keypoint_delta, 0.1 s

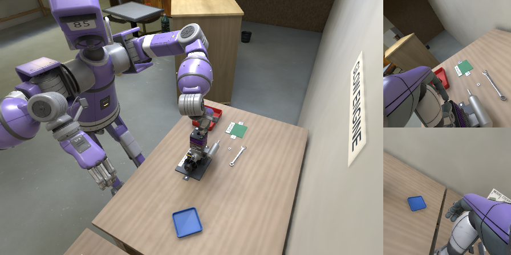R -259 534 396, 0 100 0, 78 0 -62, 69, tips 15 5 125, 21 89 125, 4 89 126, -12 89 122. L 51 629 667, 0 100 0, -40 0 -92, 1, tips 18 -34 107, 19 -55 108, 7 -45 62, -10 -44 55. Base. Camera 796, 0 68 74, 100 1 0

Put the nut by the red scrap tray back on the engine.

R500500500497500503504500497t500500500i500500500m500500500r500499500 L499502500502501504498501496t500493497i501506496m500500500r500500500 B500500500
